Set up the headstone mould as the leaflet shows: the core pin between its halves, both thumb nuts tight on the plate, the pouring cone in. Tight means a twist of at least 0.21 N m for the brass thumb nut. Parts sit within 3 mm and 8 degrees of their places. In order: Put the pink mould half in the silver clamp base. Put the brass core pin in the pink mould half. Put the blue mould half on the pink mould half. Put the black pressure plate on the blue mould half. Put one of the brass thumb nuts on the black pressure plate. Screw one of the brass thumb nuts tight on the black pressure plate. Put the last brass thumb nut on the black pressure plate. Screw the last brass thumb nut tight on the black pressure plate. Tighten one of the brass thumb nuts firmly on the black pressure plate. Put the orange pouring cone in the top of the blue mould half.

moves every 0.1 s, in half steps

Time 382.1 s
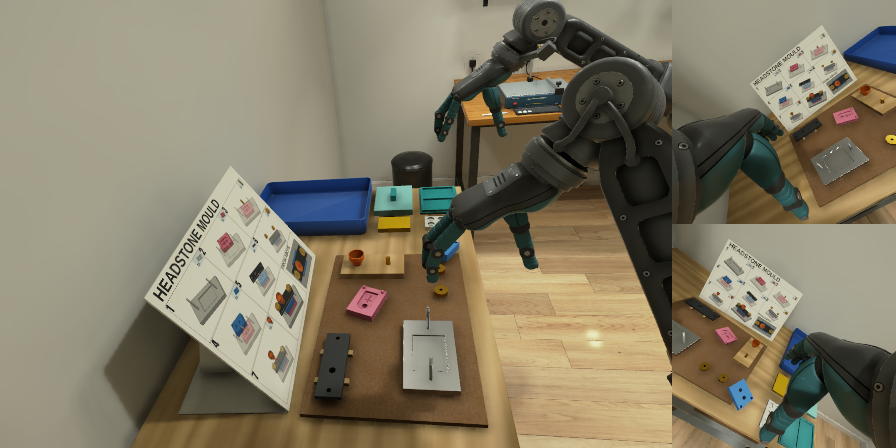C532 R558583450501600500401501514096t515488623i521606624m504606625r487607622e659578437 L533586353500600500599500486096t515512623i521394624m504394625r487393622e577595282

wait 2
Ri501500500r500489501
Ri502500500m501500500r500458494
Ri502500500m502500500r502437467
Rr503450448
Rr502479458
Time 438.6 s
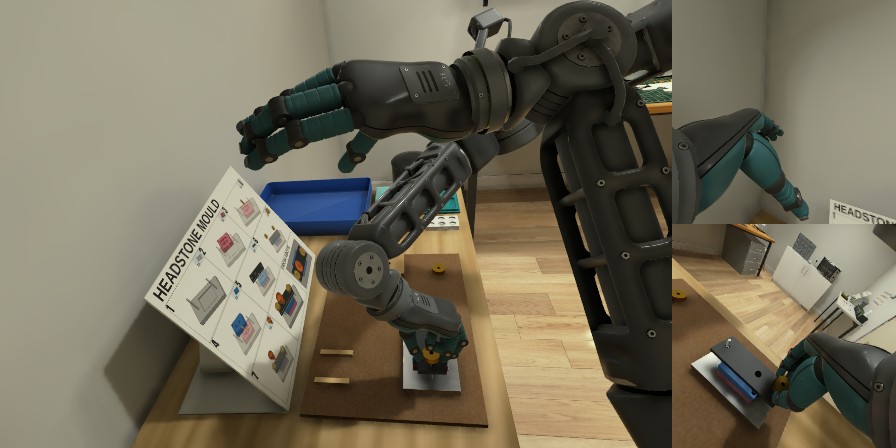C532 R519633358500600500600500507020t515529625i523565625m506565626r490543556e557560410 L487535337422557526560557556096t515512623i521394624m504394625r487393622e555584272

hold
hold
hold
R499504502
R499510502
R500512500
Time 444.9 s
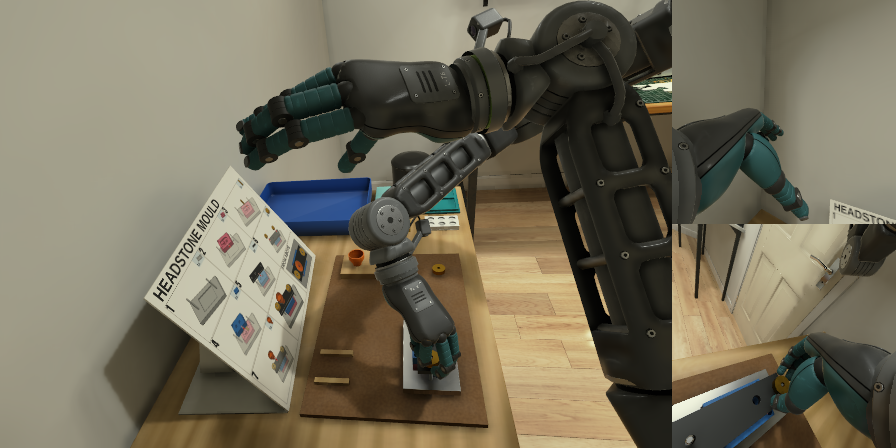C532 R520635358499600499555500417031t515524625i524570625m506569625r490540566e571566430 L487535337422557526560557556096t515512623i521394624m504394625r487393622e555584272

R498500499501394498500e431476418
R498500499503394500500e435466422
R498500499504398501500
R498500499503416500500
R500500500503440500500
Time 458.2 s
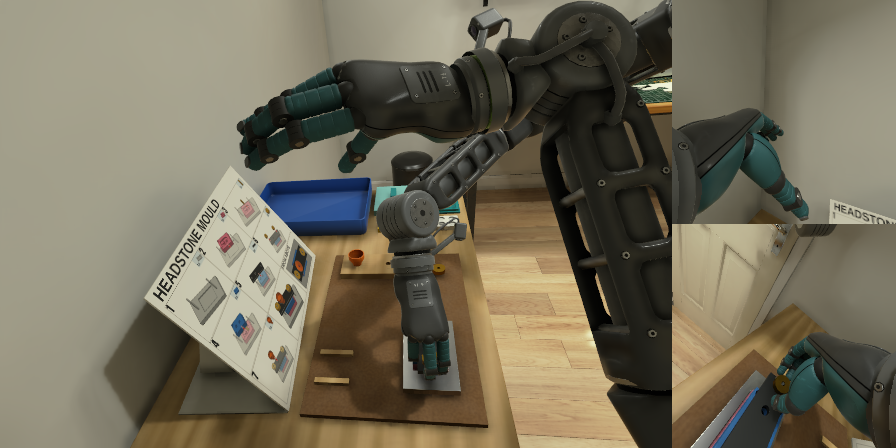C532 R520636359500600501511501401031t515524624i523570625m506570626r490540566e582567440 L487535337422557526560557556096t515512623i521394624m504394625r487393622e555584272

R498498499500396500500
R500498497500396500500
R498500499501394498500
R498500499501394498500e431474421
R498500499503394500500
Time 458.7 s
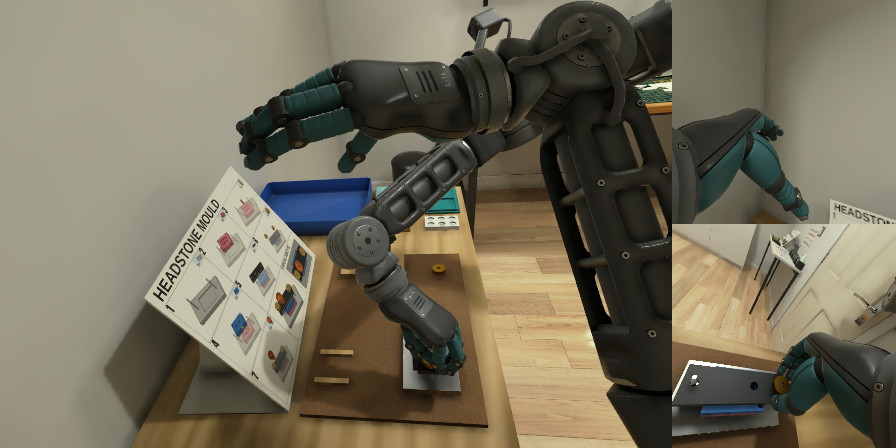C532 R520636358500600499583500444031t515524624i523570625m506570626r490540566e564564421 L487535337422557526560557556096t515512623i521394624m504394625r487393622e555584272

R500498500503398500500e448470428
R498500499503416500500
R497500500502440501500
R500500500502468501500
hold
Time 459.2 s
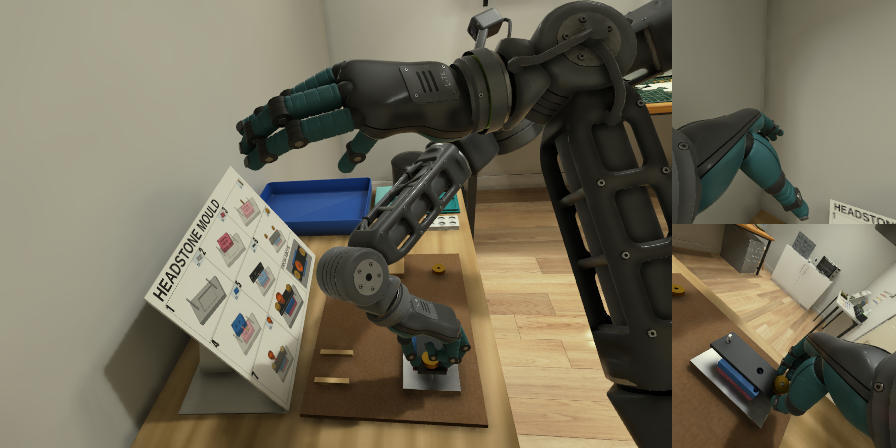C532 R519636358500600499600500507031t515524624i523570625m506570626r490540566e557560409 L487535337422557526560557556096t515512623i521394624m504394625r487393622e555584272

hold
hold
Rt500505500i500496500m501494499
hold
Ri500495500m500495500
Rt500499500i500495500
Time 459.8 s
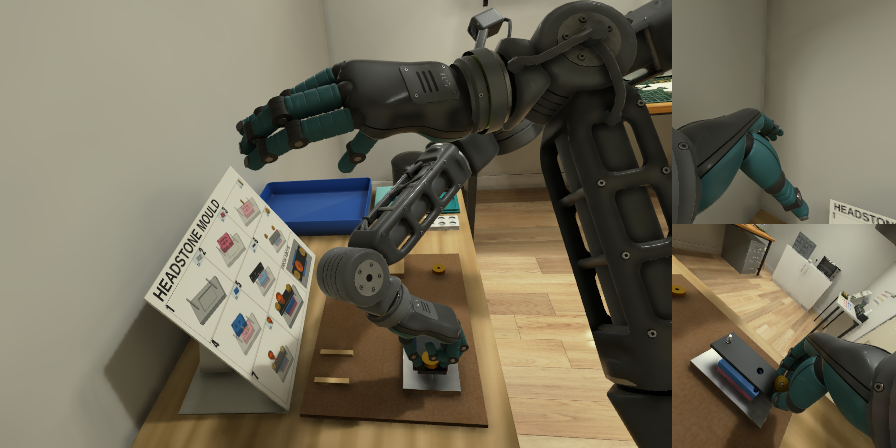C532 R519636358500600500600500507023t515527624i524566625m506565626r490540566e556559409 L487535337422557526560557556096t515512623i521394624m504394625r487393622e555584272

R500500500500510500500t500501500i501500500m500499500
R499500502500532500500t501506499i500499500m500498499
R499500502500558500500t501511498i499496499m500496498r500500497
R499500502500582500500t501513497i499494498m500493497e529512553
R500500500500596500500t501511497i499494498r500500497
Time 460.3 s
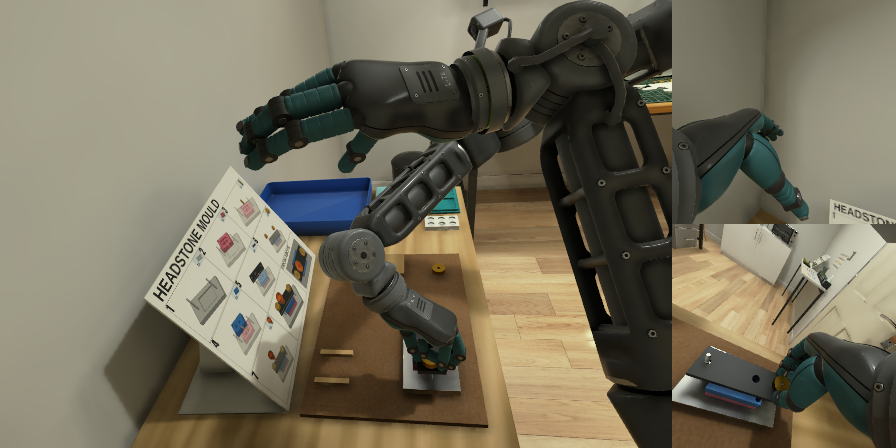C532 R519636358500600501591501459020t515530624i524564625m507566625r490541563e560562415 L487535337422557527561557556096t515512623i521394624m504394625r487393622e555584272

R500500500497602500500t501512497i499493498m499491497r500500497
R500500500497602500500e561516580
R502500501500602500500r500500497
R500500500500604500500r500501497
R499500502499604502500
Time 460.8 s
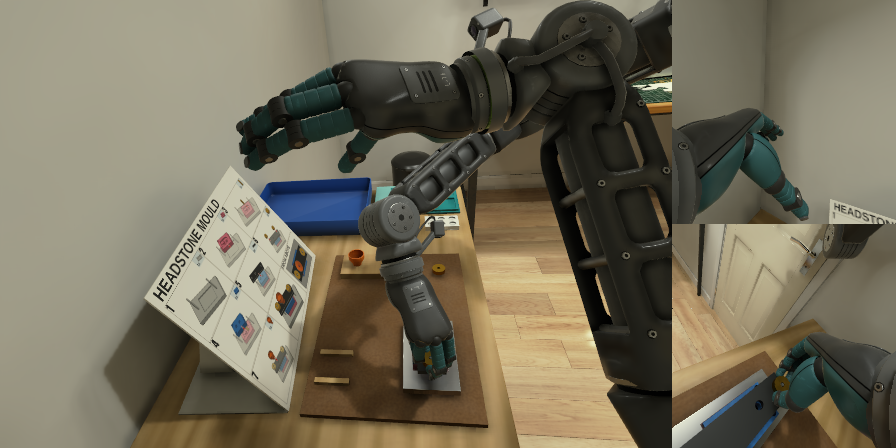C532 R520636358500600501520501402019t515530624i524564625m506565625r490541558e576566435 L487535337422557527561557556096t515512623i521394624m504394625r487393622e555584272

R500500503499600502500
R502500501497592500500r500501498e560512540
R502500501497586500500e563528522
R502500501500584500500
R500500500502584501500
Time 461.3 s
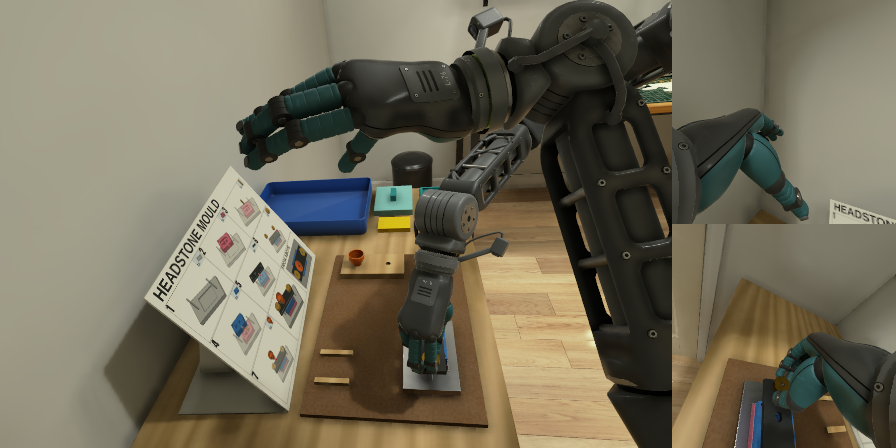C532 R520636358501600500448500415019t515530624i524564625m506565626r490542556e591570444 L487535337422557527561557556096t515512623i521394624m504394625r487393622e555583272

R500500500502586501500e548548483
R501500498500592500500
R501500498500598500500
R500500500502602501500
R500502500502602501500
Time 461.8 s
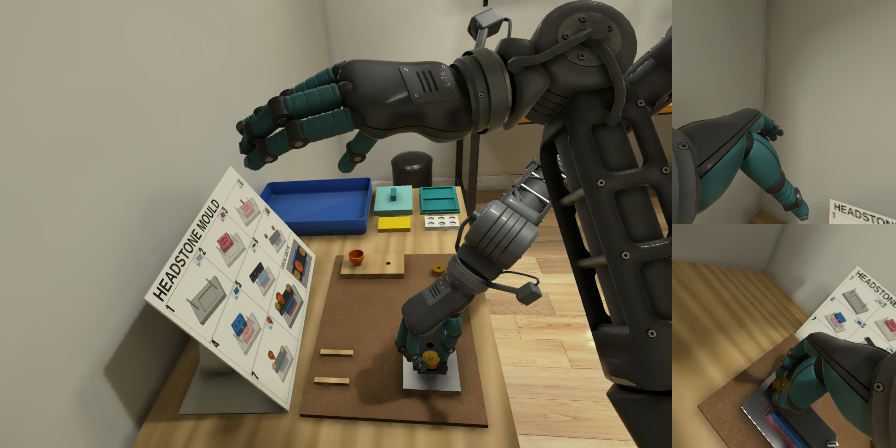C532 R520635358500600499400500493019t515530624i524564625m506565626r490542556e603585433 L487535337422557526561557556096t515512623i521394624m504394625r487393622e555584272

R500500500502604501500
R500500500503604500500e495550391
R500500500503604500500
R500500500501598498500
R501500498501584498500e478516405
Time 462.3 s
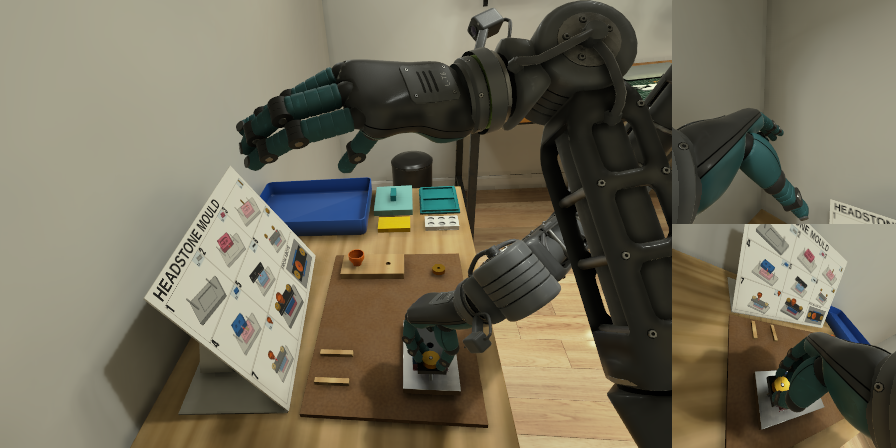C532 R520635358500600498434501575019t515529625i524563625m506564625r490542556e603598406 L487535337422557526560557556096t515512623i521394624m504394625r487393622e555584272

R501500498503558497500
R501500498504528498500
hold
R501500498500500500500
Rt500513496r500501500
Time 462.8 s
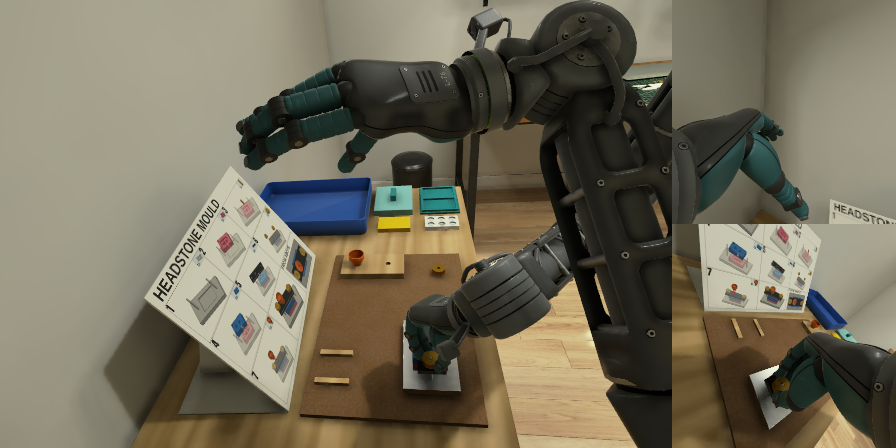C532 R520635358500600500449500586019t515529625i524563625m506565625r490542556e600599397 L487535337422557526560557556096t515512623i521394624m504394625r487393622e555584272

R501500498500498500500t500507498i499497499m500496498
R501500498500494500500t500501500i500499500m500499500r500499500
R500500500500484500500t500498500i500502500m500502500r500499500
R500500500500470500500t500496500i500504500m500503500
R502500501500448500500t500495500i500505500m500504500
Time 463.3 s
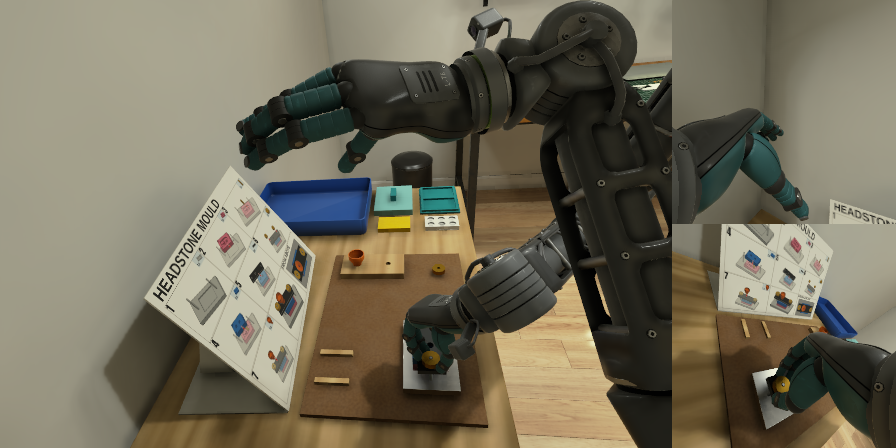C532 R520635357500600500435500576026t515526624i524567625m506568626r490542556e601598401 L487535337422557526560557556096t515512623i521394624m504394625r487393622e555584272

R502500501500420500500i500503500e515482591
R500500503500402500500r500499504
R500498503500396500500r500498506
R502500501498394499500i500501500r500498506e502448609
R502500501498394499500r500499506
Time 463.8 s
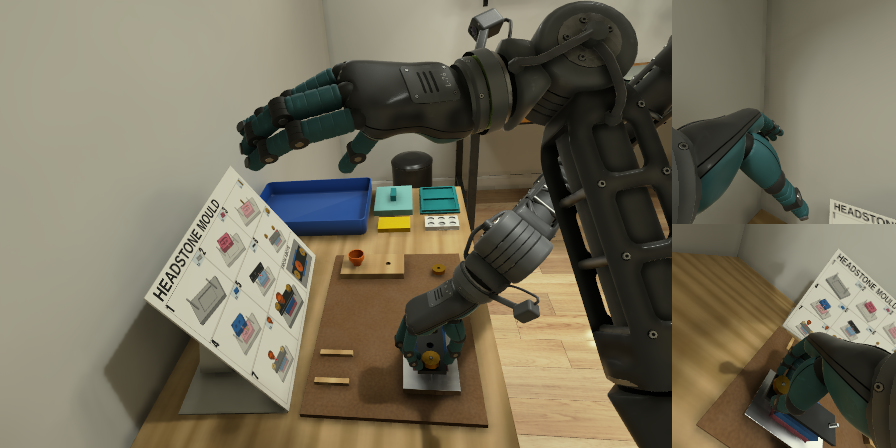C532 R520636358501600501400501496031t515523625i524569625m506570626r490540562e603590427 L487535337422557527560557556096t515512623i521394624m504394625r487393622e555584272

R499498502498396499500r500500504
R499498502497398500500t500501500
R497498503497402500500m501500500
R497498503498410499500
R496498502498416499500e441440521
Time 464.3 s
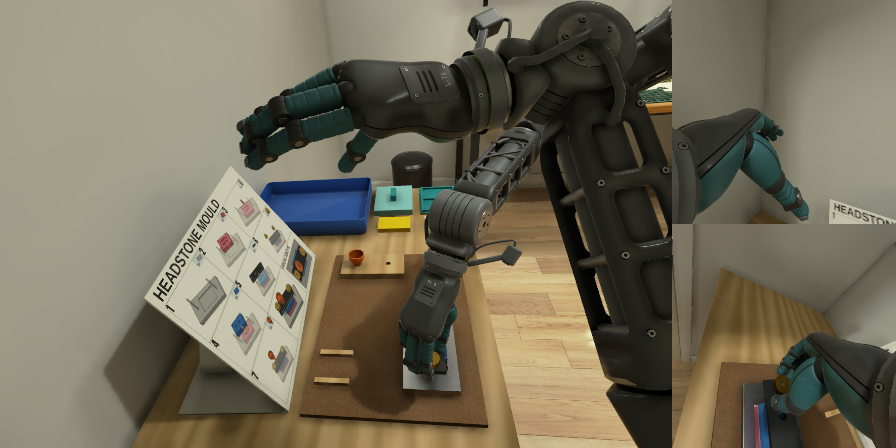C532 R520636358500600501440501420030t515524625i524570625m506570626r490540566e595573443 L487535337422557526560557556096t515512623i521394624m504394625r487393622e555584272

R497500500498416499500
R496498502498416499500
R498498499498412499500
R497500497498406499500
R496500499498398499500
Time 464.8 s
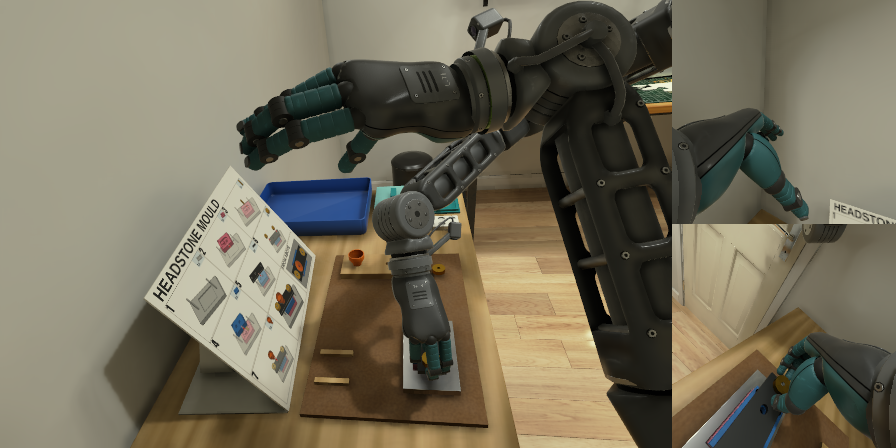C532 R520636358500600500518500402030t515524625i524570625m507570626r490540566e580567439 L487535337422557526560557556096t515512623i521394624m504394625r487393622e555584272

R497498497500394500500
R498498499500394500500
R500500500501396498500e431480424
R498500499503396500500e432470422
R498500499503394500500
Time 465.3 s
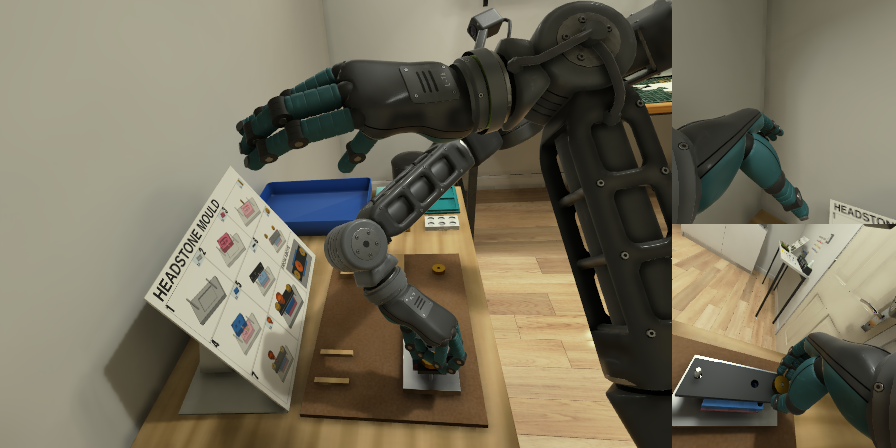C532 R519636358500600499591500459030t515524625i524570625m507570626r490540566e563563420 L487535337422557526560557556096t515512623i521394624m504394625r487393622e555584272

R498500499503402500500e456474431
R500500500503426500500
R499498502503452500500
R499500502502476501500
R500500500
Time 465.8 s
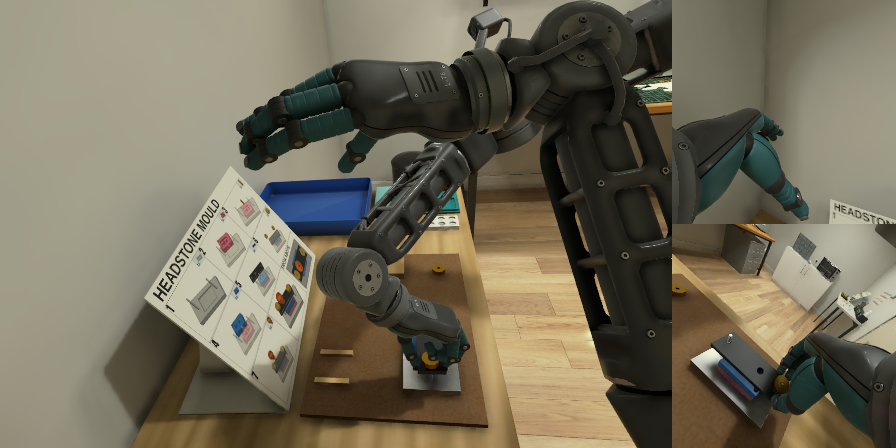C532 R519636358500600499600500508030t515524625i524570625m507570626r490540566e556559409 L487535337422557526560557556096t515512623i521394624m504394625r487393622e555584272

hold
hold
Rt500506500i500495500m500494500
hold
Rt500506500i500495500m500494499
Rt500500499i500495500m500498499
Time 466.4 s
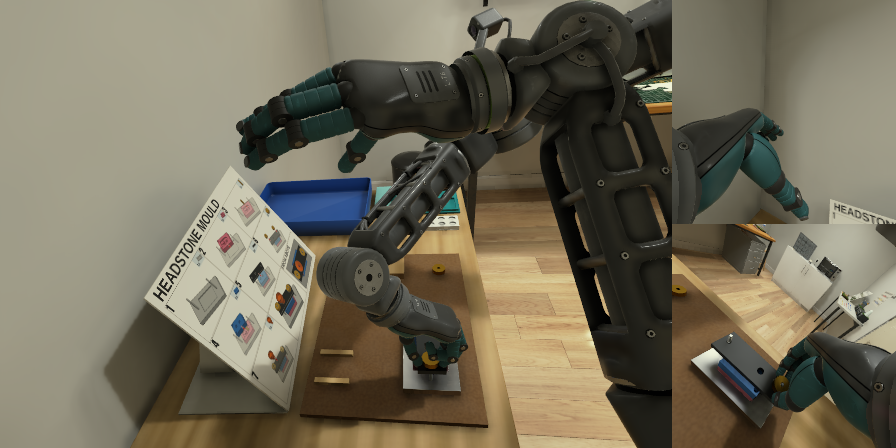C532 R519636358500600500600500507022t515528625i524566626m507565626r490540566e556559409 L487535337422557526560557556096t515512623i521394624m504394625r487393622e555584272

R500500500500508500500t500503499i499499500m500497499
R500500500500530500500t501509498i499497499m499495498r500500499
R499500502500556500500t501514497i499496498m499494498r500500497
R500500503500580500500t501511497e527512552
R502500501500596500500r500500497
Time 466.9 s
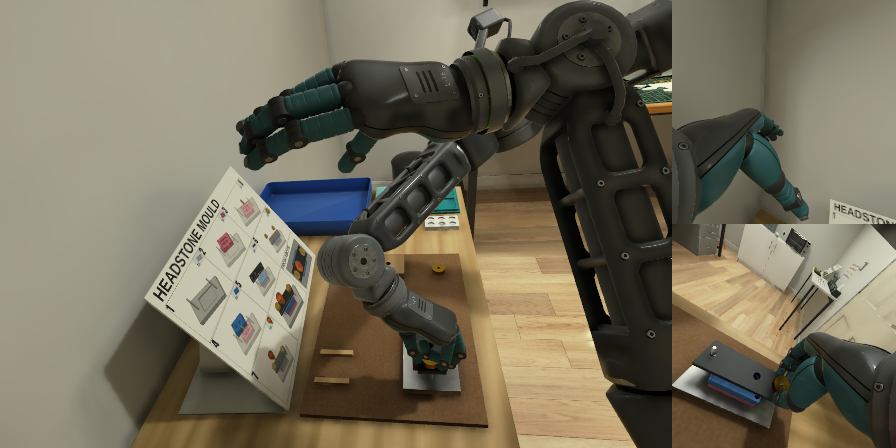C532 R519636358499600500595501470020t514529624i524565625m506564626r490540563e560561416 L487535337422557526560557556096t515512623i521394624m504394625r487393622e555584272

R502500501500602500500t502511497i499495499m500494498r500500497
R502500501498604499500t502512497i499494499m500493498
R502500501497604500500t502513497r500500497e562510578
R502500501499604502500i499494498
R502500501500602500500r500501497
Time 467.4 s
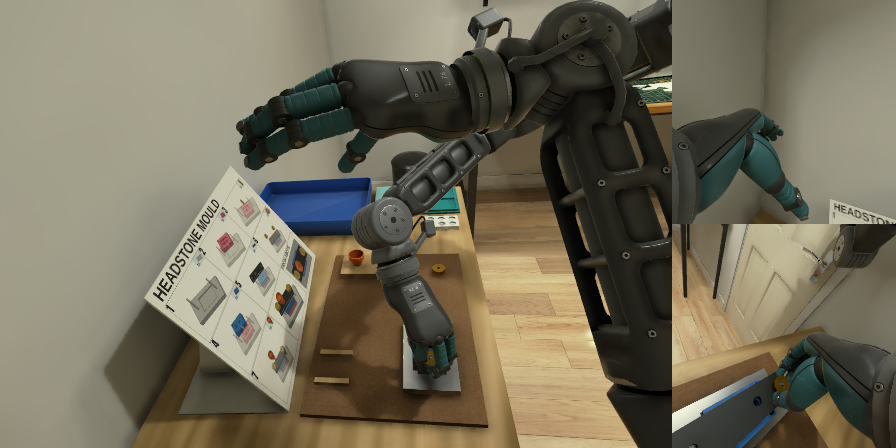C532 R519636358500600501531501405020t514529624i524565625m506564626r490540559e575564435 L487535337422557527561557556096t515512623i521394624m504394625r487393622e555584272

R502500501497600500500m500493497
R503500500499592502500e562510542
R503500500499586502500r500501499e562528523
R501500498499582502500
R501500498499582502500e551536501
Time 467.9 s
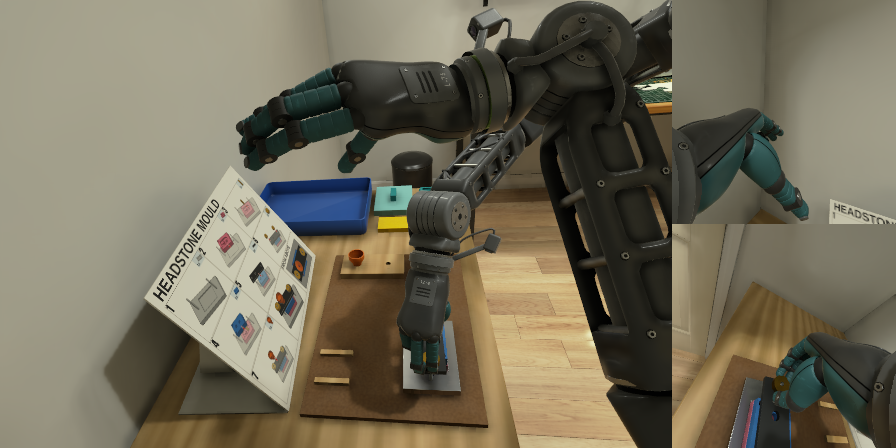C532 R520636358501600500450501413020t514530624i524565625m506564625r490542556e590569444 L487535337422557526561557556096t515512623i521394624m504394625r487393622e555584272

R501500498500584500500r499501499
R503500497500592500500
R503500497502596501500
R503500497500600503500
R500500497500604503500
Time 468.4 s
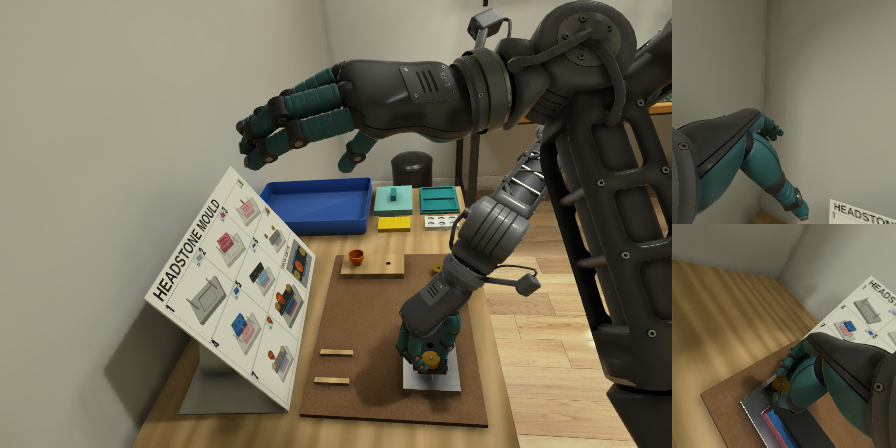C532 R520636358501600499402501479020t514530624i524565625m506564625r489543556e601584435 L487535337422557526561557556096t515512623i521394624m504394625r487393622e555584272

R500500497502604501500
R500500497503604500500e495554394
R498498499503604500500
R498498499502600501500
R500498497502586501500
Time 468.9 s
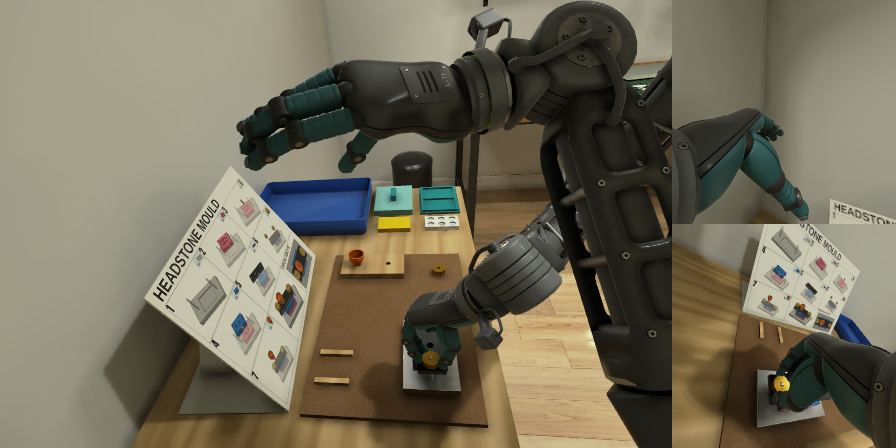C532 R520635358501600499420501560020t514529625i524564625m506564625r489543555e601597408 L487535337422557526560557556096t515512623i521394624m504394625r487393622e555584272

R498498499503566500500
R498498499503536500500e485502462
hold
Rt503513496m500494498
hold
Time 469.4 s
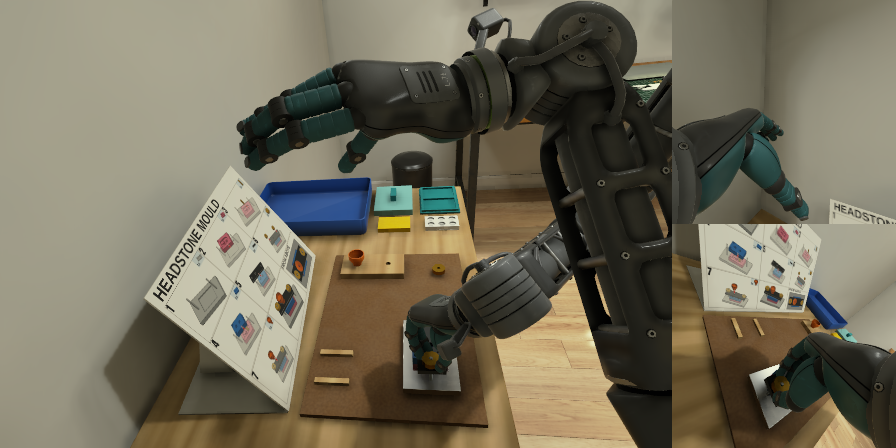C532 R520635358500600500449500586020t514529624i524564625m506564625r489543555e599598398 L487535337422557526560557556096t515512623i521394624m504394625r487393622e555584272

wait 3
R497498500
hold
hold
R497496500500496500500t502509498i499496499m500496499
R497496500500490500500t500502500i500499500m500499500
R497498500500476500500t500498500i500502500m500501500
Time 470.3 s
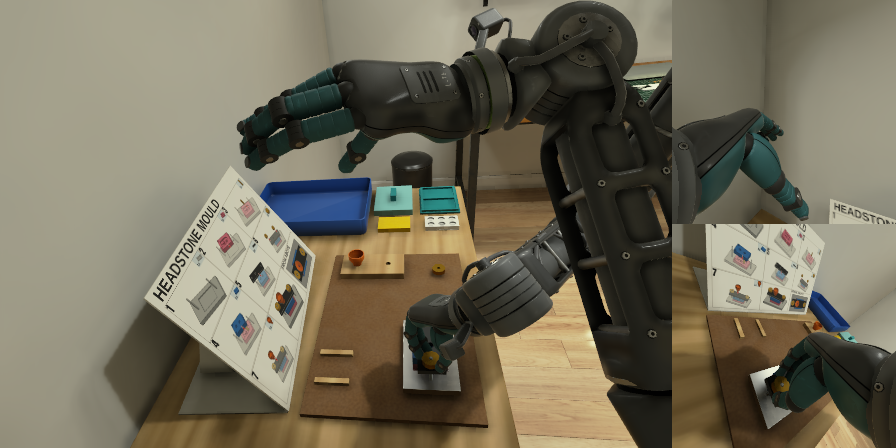C532 R520635358500600500444500583022t514528625i524565625m506565626r489543555e599598399 L487535337422557526560557556096t515512623i521394624m504394625r487393622e555584272

R498498499500458500500t500497500i500504500m500504500
R500500500500430500500t500497500i500505500m500504500
R502500501500408500500i500502500e516474605
R502500504500398500500t500498500m500502500r500500501
R500500503498394499500m500501499r500499505
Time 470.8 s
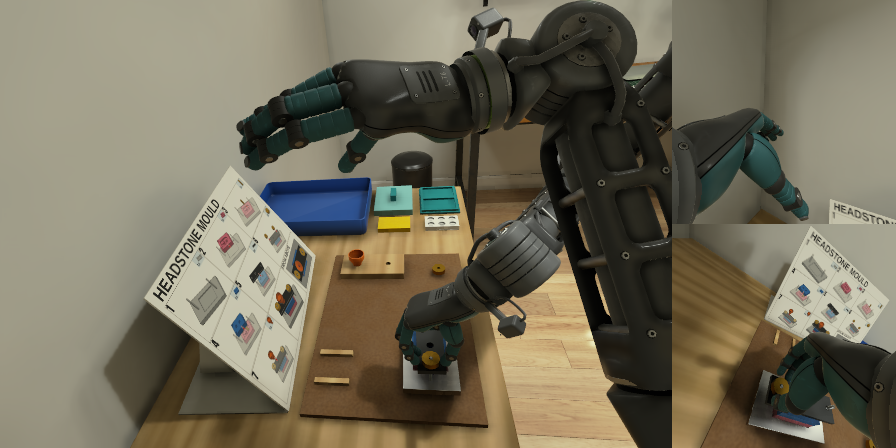C532 R519635358500600501406500533029t514524625i524569625m506569626r489543556e602593420 L487535337422557527561557556096t515512623i521394624m504394625r487393622e555584272

R503502500498394499500i500501500e496440604
R502500501498396499500t501500500i500501500r501499505
R500500503498398499500r501499505
R499500502498400499500r500499505
R497500503497408500500
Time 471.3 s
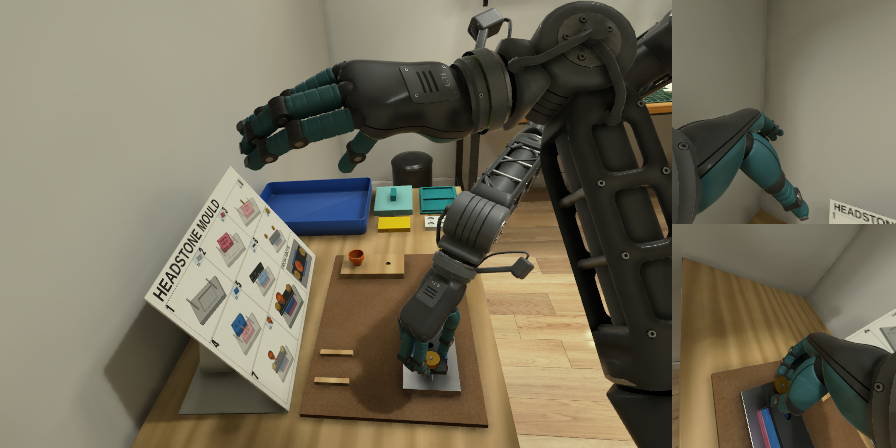C532 R520636358500600501419501442030t515524625i524570625m506569625r490541564e597576441 L487535337422557526560557556096t515512623i521394624m504394625r487393622e555584272

R497498503497416500500e448438527
R497500503498418499500
R496500502500420497500
R497500500498420499500
R500500500498412499500
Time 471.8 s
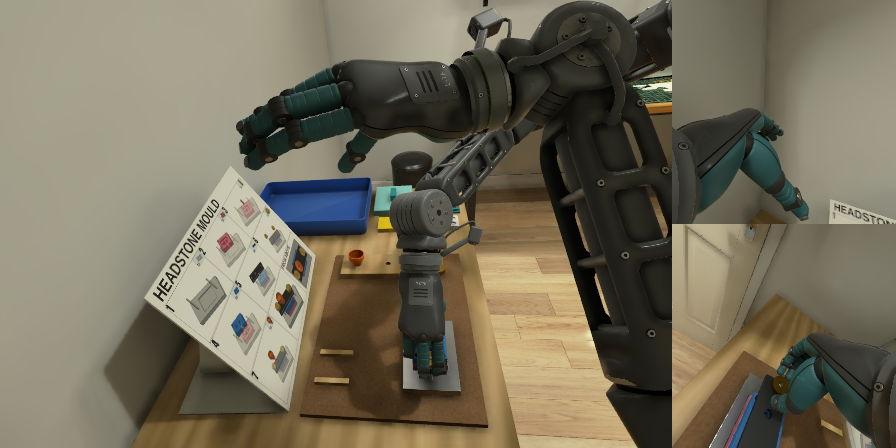C532 R519636358500600500489500401030t515524625i524570625m506570625r490541566e584566443 L487535337422557526560557556096t515512623i521394624m504394625r487393622e555584272

R500500500501402498500
R497500497501396498500
R497500497500394500500
R498500499500394500500e431484424
R500500500501396498500
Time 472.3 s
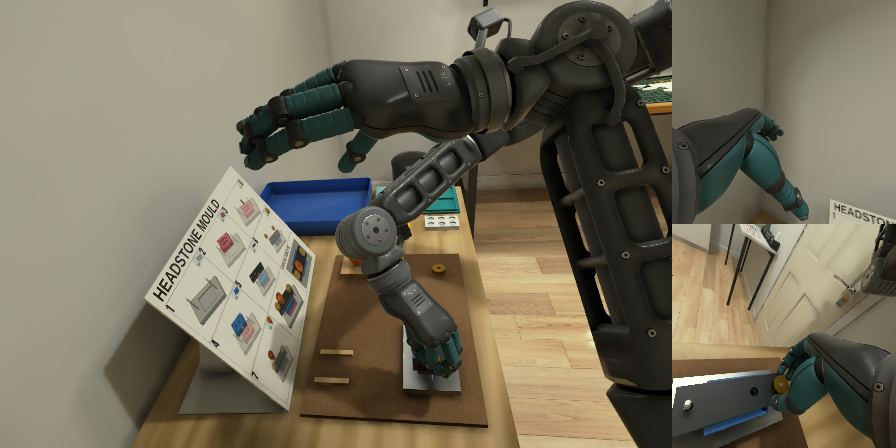C532 R519636358499600499575500434030t515524625i524570625m506570625r490541566e568564426 L487535337422557526560557556096t515512623i521394624m504394625r487393622e555584272

R500500500503396500500e438472422
R500500500503396500500
R499500502503410500500
R500500500503434500500
R502500501503462500500
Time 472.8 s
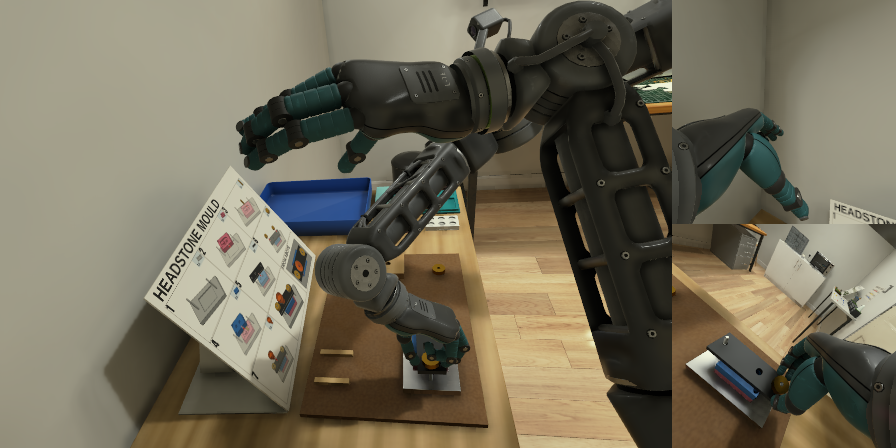C532 R519635358500600499600500504030t515524625i524570625m506570625r490541566e557559410 L487535337422557526560557556096t515512623i521394624m504394625r487393622e555584272

hold
hold
R500500500502500501500
hold
Rt500503500i500498500m500498500
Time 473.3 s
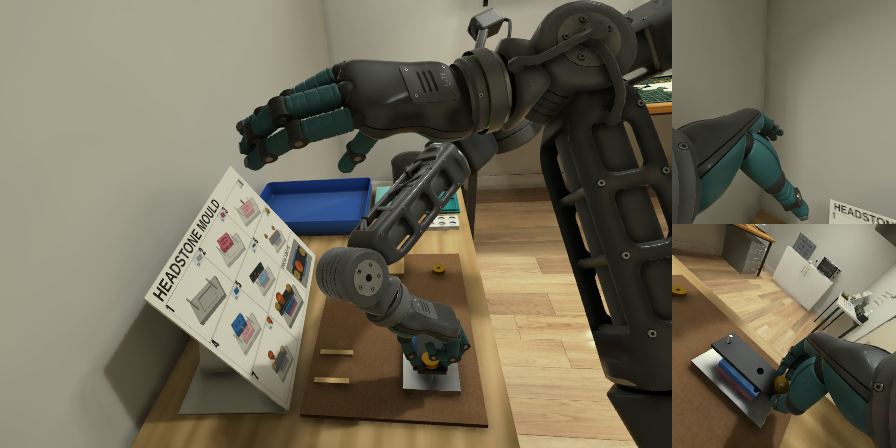C532 R519635358500600500600500507030t515524625i524570625m506569625r490541566e556559409 L487535337422557526560557556096t515512623i521394624m504394625r487393622e555584272

Rt500506500i500496500m500496500
Ri500496500m500496500
Rt500505500i500496500m500495500
Rt500501500i499500500m500499500e496494499
R498500499500516500500t500506498i500498499m500498499
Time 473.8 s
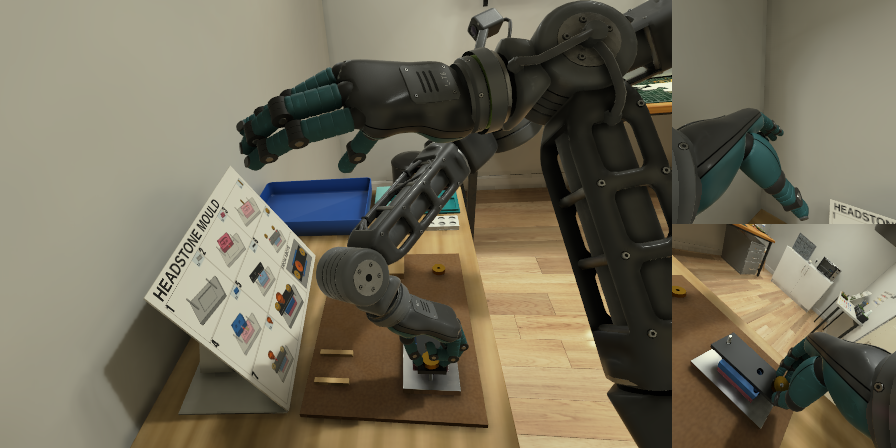C532 R519635358500600500600500506023t515529625i523567625m506566626r490541566e556558409 L487535337422557526560557556096t515512623i521394624m504394625r487393622e555584272

R497500500500540500500t501511497i499496499m500496498r500500497
R502502501500568500500t501512496i499493498m500494497
R502500501500588500500
R502500501500598500500t502511497i499493498r500500497e543516573
R502500501499602502500t503512497m499495499
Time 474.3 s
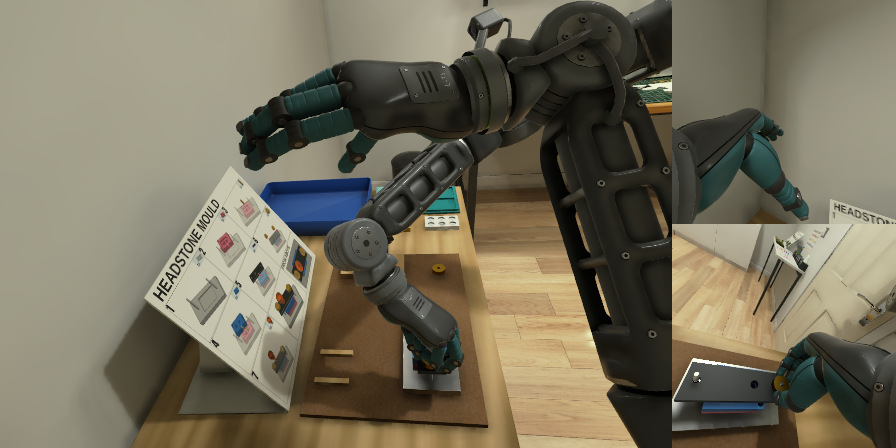C532 R519636358500600501584501446020t514530624i523566625m507565624r490541562e563562420 L487535337422557527561557556096t515512623i521394624m504394625r487393622e555584272

R502500501497604500500r500501497
R502500501497604500500r500501497e565508578
R500500500499602502500
R500500500499602502500r500501497
R501500498497600500500
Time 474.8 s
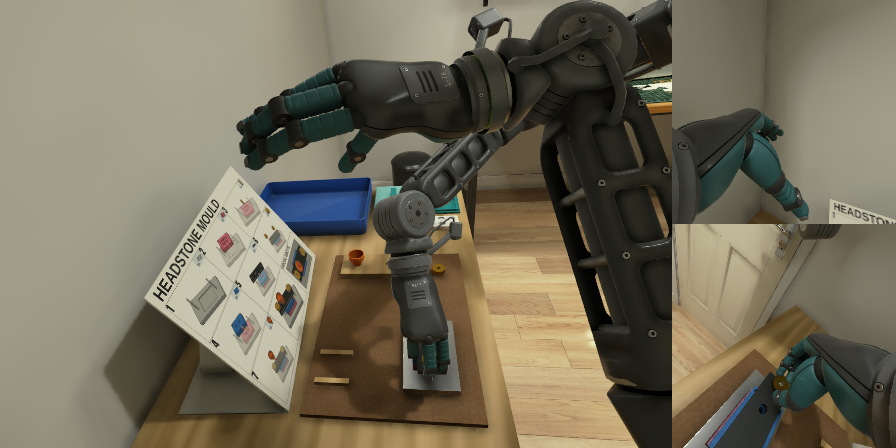C532 R519636359500600501496501400019t515531624i524566625m506564625r489542557e579564440 L487535337422557527561557556096t515512623i521394624m504394625r487393622e555584272

R503498497497594500500e565522534
R503498497499588502500e573550512
R501500498499586502500
R501500498500584500500e554548488
R500500497500588500500
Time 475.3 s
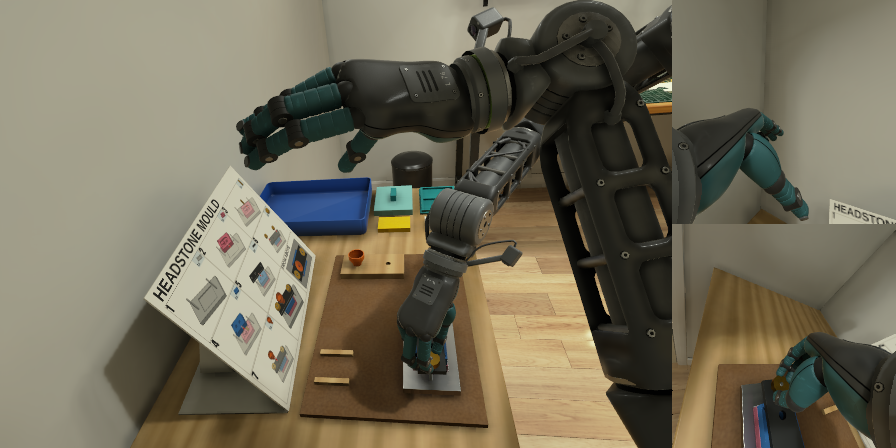C532 R520635358501600500425501433019t515531624i524566625m506564625r489543556e595573443 L487535337422557527561557556096t515512623i521394624m504394625r487393622e555584272

R501500496500594500500
R500500497500600500500
R498500496502602501500
R498500496502604501500
R497498497502604501500
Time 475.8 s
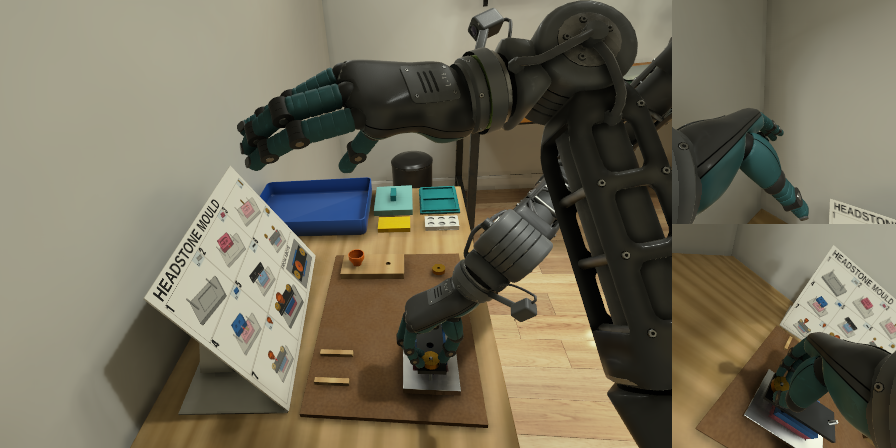C532 R520635358500600499402500519019t514530624i524565625m506564625r489543556e604591426 L487535337422557526561557556096t515512623i521394624m504394625r487393622e555584272

R497500497502604501500e491544390
R497500497503604500500
R497498497501592498500
R497498497501576498500
R498498499501548498500
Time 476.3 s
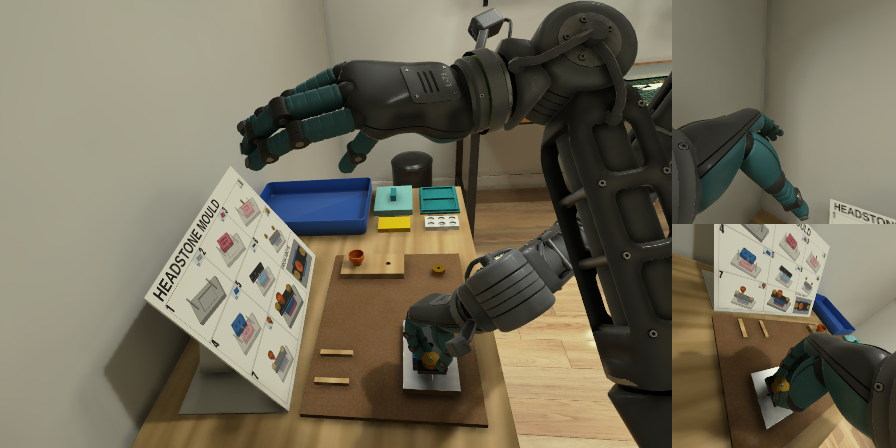C532 R520635358500600499446501584019t513530624i523565625m506564625r489543556e602599399 L487535337422557526560557556096t515512623i521394624m504394625r487393622e555584272

hold
Rt505513497r500501499
hold
Rt504511497i499495499m500497499
Rt501505499i500498500m500499500
Rt499499500i500501500m500501500r500499501
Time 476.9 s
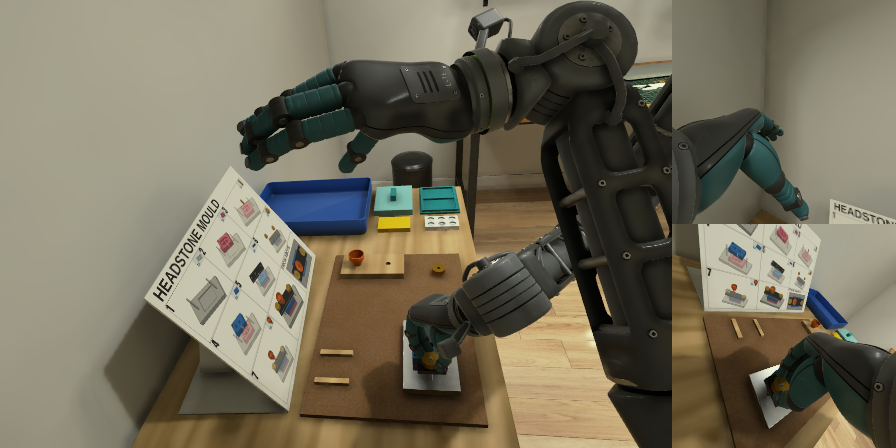C532 R520635358500600499449500586020t514529624i523565625m506564625r489543555e601599396 L487535337422557526560557556096t515512623i521394624m504394625r487393622e555584272

Rt500497500i500503500m500503500
Rt500496500i500505500m500505500
Rt501490499i500509500m500510500r500499504
Ri500506500r500498506
Rt501494500i500504500m501505500r501498506
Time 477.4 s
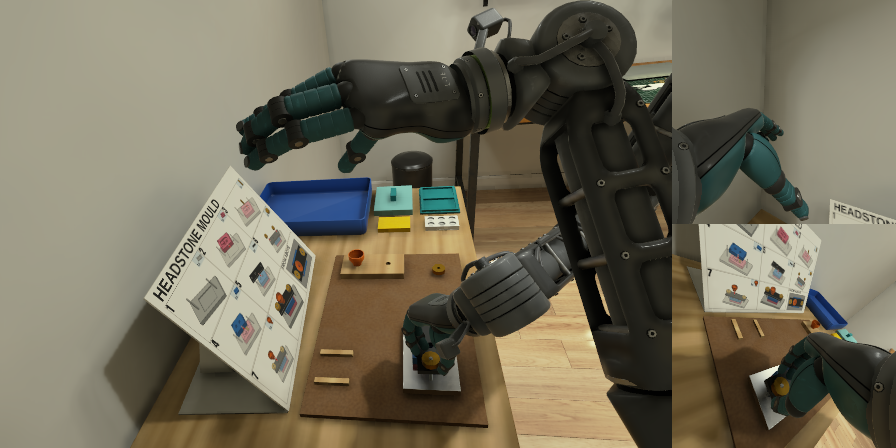C532 R519635358500600500449500586039t514520624i524574625m506574625r490541560e601599396 L487535337422557526560557556096t515512623i521394624m504394625r487393622e555584272

Rt501499500r500499505
Rr500500504
hold
R500484503
R502462507e490496512
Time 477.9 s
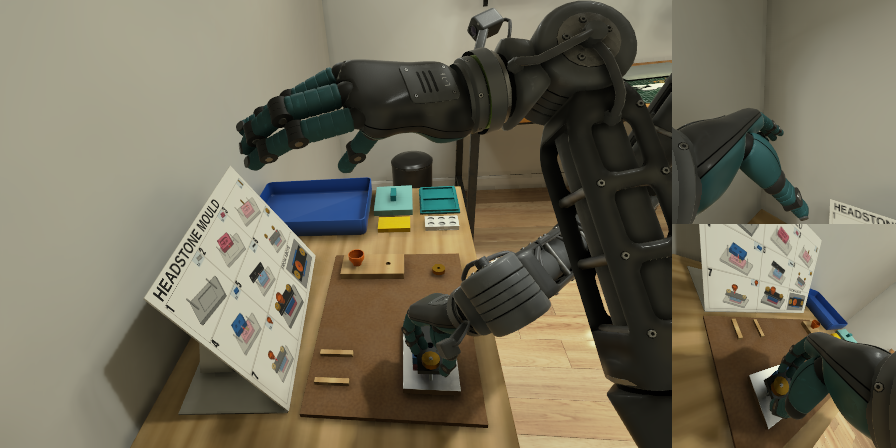C532 R520634358500600500449501586041t515519624i524575625m507575625r490540566e601599396 L487535337422557526560557556096t515512623i521394624m504394625r487393622e555584272

R507456529500486500500
R513462558500466500500
R523478585500442500500
R527490598500424500500
R526498600503414500500e574432670
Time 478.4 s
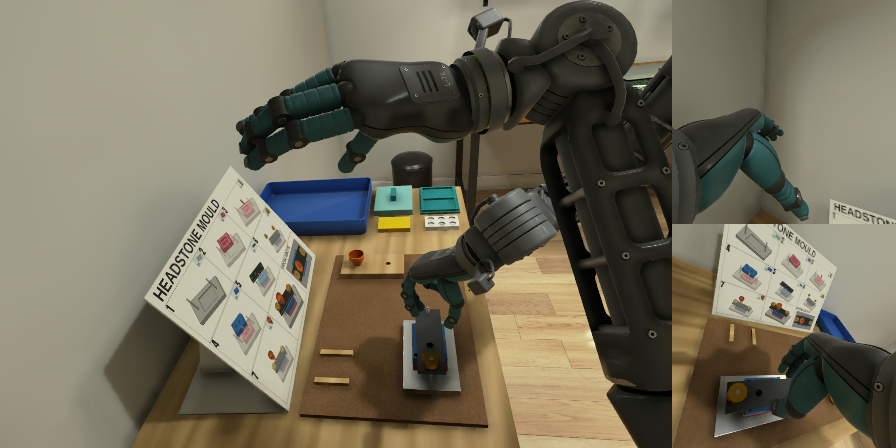C532 R524626374500600500420501560041t515519624i524575625m507575625r490540566e610594421 L487535337422557527561557556096t515512623i521394624m504394625r487393622e555584272

R525498594500412500500e569402666
R523498587498410499500e563378652
R523498585498410499500e551362632
R521500583500414500500e536356606
R520498579497420500500e521360581
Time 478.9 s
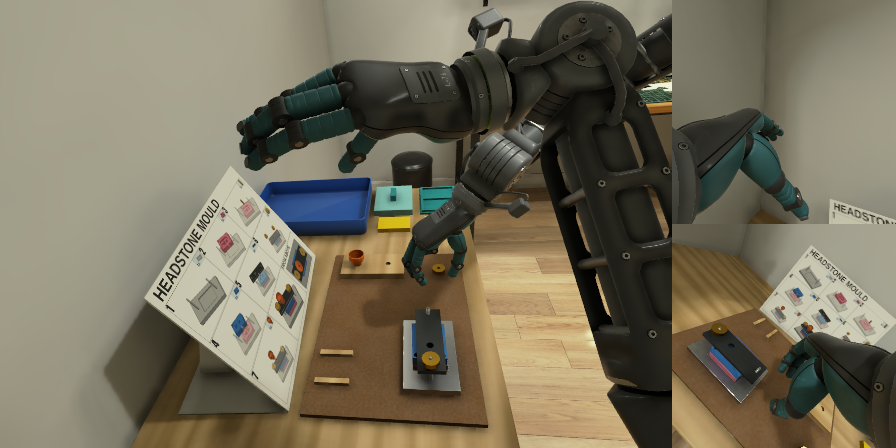C532 R530626398501600501402501482041t515519624i524575625m507575625r490540566e624563458 L487535337422557527561557556096t515512623i521394624m504394625r487393622e555584272

R516498574497428500500e506380555
R511498567497442500500
R511500562498450499500
R513502558500452500500
R514508561500450500500
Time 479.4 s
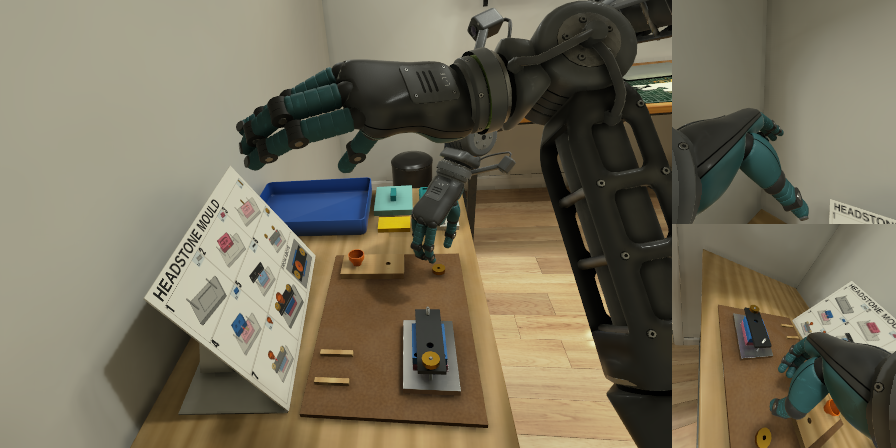C532 R534626415500600501425501433041t515519624i524575625m507575625r490540566e625541467 L487535337422557526560557556096t515512623i521394624m504394625r487393622e555584272

R515516565500450500500
R513522558497456500500
R510534537498468499500
R504542517500480500500
R500538506
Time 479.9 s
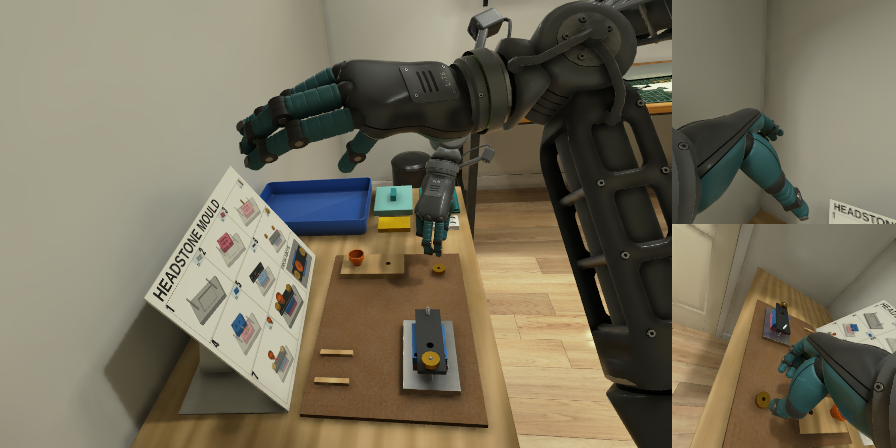C532 R537633427500600500452500412041t515519624i524575625m507575625r490540566e624545466 L487535337422557526560557556096t515512623i521394624m504394625r487393622e555584272

R500526503
R502512501
R501504498
hold
R500500500
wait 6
